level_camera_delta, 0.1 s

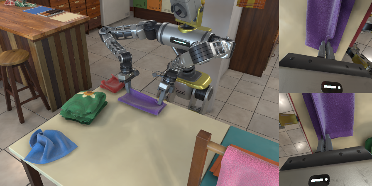R -59 790 1189, 9 99 -13, -53 -6 -85, 3. L 120 788 1071, -31 92 -25, 49 38 78, 4. Base. Camera 1659, 0 56 83, 100 -1 0

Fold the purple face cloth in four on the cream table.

R501500501500500500510 L500500499500500500515 B500500500
